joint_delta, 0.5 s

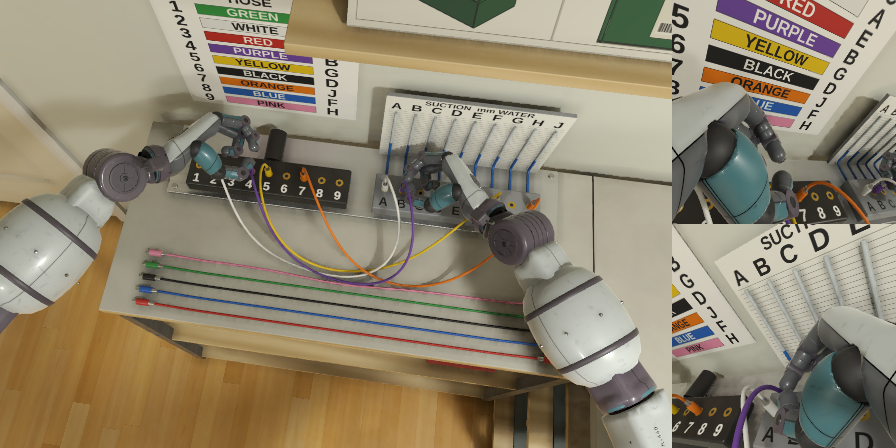R joints 107 41 -75 79 101 -28 42, 951 -58 78, -1 85 -53, 100 2 0, 0, tips 23 48 134, 28 66 136, 9 55 86. L joints 120 55 -88 81 125 -31 25, 930 224 140, 1 -83 -56, -100 -2 1, 3, tips 24 -41 133, 27 -75 136, 9 -54 93. Torso joints 291. Base. Camera 478 -9 1094, 34 6 -94, 16 -99 -1

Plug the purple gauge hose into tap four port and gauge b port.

R485494505489505502482500t501506497i501496497m500500502 L499497501496501499498500t500500500i500500500m500500499 B500500500
